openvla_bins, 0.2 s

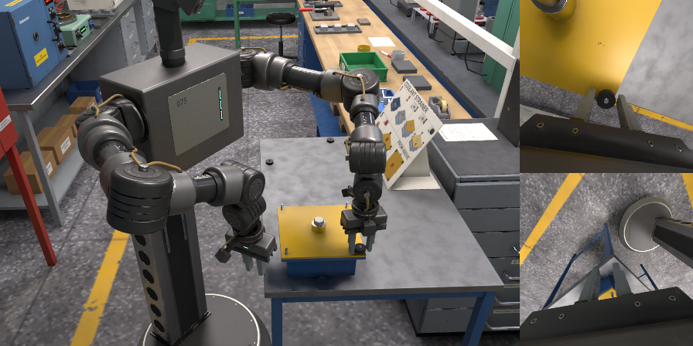R -10 232 1118, 11 75 66, -88 -24 42, 23. L 275 204 1250, 3 84 54, 99 -11 12, 39. Base. Camera 1814, -3 -84 -54

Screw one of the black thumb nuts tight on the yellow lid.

128 128 128 128 128 128 54 128 128 128 127 94 106 2 128 128 128
